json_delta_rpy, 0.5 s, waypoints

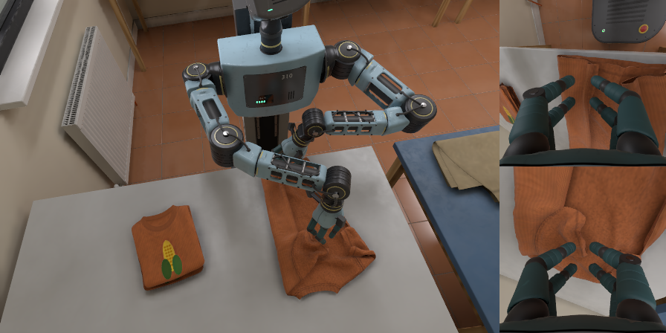R 550 68 873, 24 -8 -97, -43 88 -18, 18, tips 19 -17 131, 19 17 131, -19 17 131, -19 -17 131. L 273 -3 859, 0 -42 -91, 1 91 -42, 21, tips 19 19 131, 19 -19 131, -19 -19 131, -19 19 131. Base. Camera 829 -141 1753, -53 2 -84, 14 99 -6

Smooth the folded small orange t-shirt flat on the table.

{"right": {"position": {"x": -29.0, "y": -29.4, "z": 27.2}, "rotation": {"roll": 3.7, "pitch": 1.8, "yaw": -4.6}, "grip": 0.27, "thumb": {"thumb_x": 0.0, "thumb_y": -6.0, "thumb_z": 0.0}, "index": {"index_x": 0.0, "index_y": 6.0, "index_z": 0.0}, "middle": {"middle_x": 0.0, "middle_y": 6.0, "middle_z": 0.0}, "ring": {"ring_x": 0.0, "ring_y": -6.0, "ring_z": 0.0}}, "left": {"position": {"x": 26.1, "y": 26.7, "z": 31.3}, "rotation": {"roll": 10.2, "pitch": -0.9, "yaw": 0.5}, "grip": 0.30, "thumb": {"thumb_x": 0.0, "thumb_y": 6.0, "thumb_z": 0.0}, "index": {"index_x": 0.0, "index_y": -6.0, "index_z": 0.0}, "middle": {"middle_x": 0.0, "middle_y": -5.5, "middle_z": 0.0}, "ring": {"ring_x": 0.0, "ring_y": 6.0, "ring_z": 0.0}}, "base": {"forward": -0.1, "left": -0.1, "turn_left": 0.0}}
